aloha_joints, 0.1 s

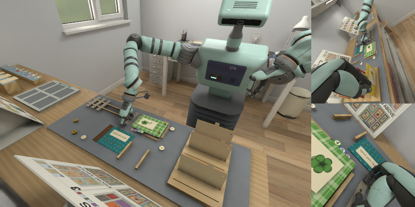R joints 98 88 -99 108 -124 51 -138, 559 -342 828, -11 1 -99, 99 -2 -11, 15, tips 14 20 90, 14 59 91, 5 37 63. L joints -4 134 47 127 149 -50 13, 384 126 1053, 0 0 -100, -54 84 0, 0, tips 12 -34 104, 18 -42 105, 4 -41 105. Torso joints 150. Base. Camera 979 37 1345, -72 -38 -58, -48 88 2
[-0.073, 2.333, 0.821, 2.222, 2.592, -0.873, 0.220, 0.00, 0.012, -0.034, 0.104, 0.018, -0.042, 0.105, 0.004, -0.041, 0.105, 1.716, 1.538, -1.734, 1.887, -2.167, 0.899, -2.409, 0.18, 0.014, 0.020, 0.090, 0.014, 0.059, 0.091, 0.005, 0.037, 0.063, 0.150, 0.000, 0.000, 0.000]

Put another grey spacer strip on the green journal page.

[-0.073, 2.333, 0.821, 2.222, 2.592, -0.873, 0.220, 0.00, 0.013, -0.038, 0.103, 0.018, -0.039, 0.104, 0.004, -0.040, 0.104, 1.711, 1.575, -1.734, 1.947, -2.200, 0.908, -2.380, 0.18, 0.014, 0.020, 0.090, 0.014, 0.059, 0.091, 0.005, 0.037, 0.063, 0.150, 0.000, 0.000, 0.000]
